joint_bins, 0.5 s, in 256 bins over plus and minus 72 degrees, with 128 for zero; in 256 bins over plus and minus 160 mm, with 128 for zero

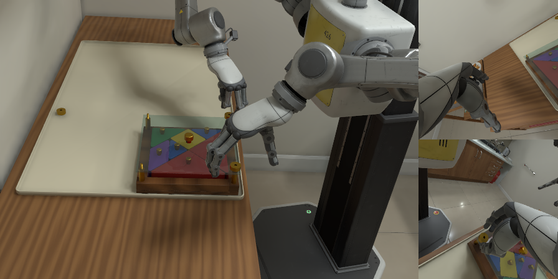R joints 112 47 -115 121 -36 22 120, 378 36 111, 0 0 -100, -34 94 0, 35, tips 14 25 134, 26 76 135, 7 76 135, -11 43 71. L joints 50 121 -44 141 85 -50 53, 471 423 234, 0 0 -100, -100 0 0, 104, tips 9 10 133, 25 -112 135, 6 -113 135, -11 -113 131. Torso joints 626. Base. Camera 750 1144 810, -23 -79 -57, -97 24 6

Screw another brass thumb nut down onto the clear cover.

113 108 151 96 129 202 56 87 128 128 128 128 128 128 128 128 128 128 128 128 128 129 128 128 128 129 128 255 128 128 128 128 128 128 128 128 128 128 128 128 128 128 128 128
